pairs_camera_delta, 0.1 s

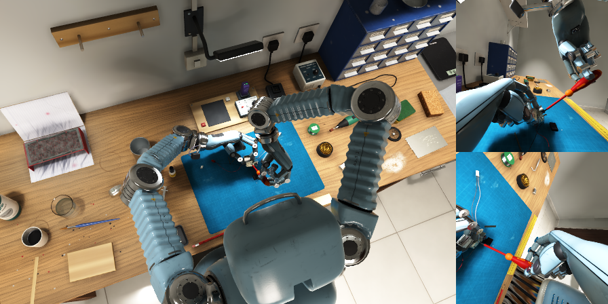R 122 84 1092, -56 72 41, 82 42 38, 15, tips 16 72 126, 25 103 127, 7 103 127, -10 65 57, -22 62 51. L 66 21 1219, 46 79 42, -85 52 -6, 16, tips 14 -73 127, 27 -104 128, 8 -106 127, -9 -64 58, -22 -62 51. Camera 1187, 8 -36 -93

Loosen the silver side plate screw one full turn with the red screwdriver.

R: position x=-1 y=-2 z=+2 grip=-14 thumb thumb_x=+2 thumb_y=+13 thumb_z=-5 index index_x=-2 index_y=-10 index_z=-3 middle middle_x=+0 middle_y=-8 middle_z=-3 ring ring_x=+0 ring_y=+0 ring_z=+0 little little_x=+1 little_y=+0 little_z=+0 | L: position x=+0 y=+2 z=+2 rotation rx=+0.0 ry=-0.4 rz=+0.1 grip=-14 thumb thumb_x=+3 thumb_y=-16 thumb_z=-6 index index_x=-2 index_y=+10 index_z=-2 middle middle_x=-1 middle_y=+11 middle_z=-2 ring ring_x=+0 ring_y=+0 ring_z=+0 little little_x=+1 little_y=+0 little_z=+0
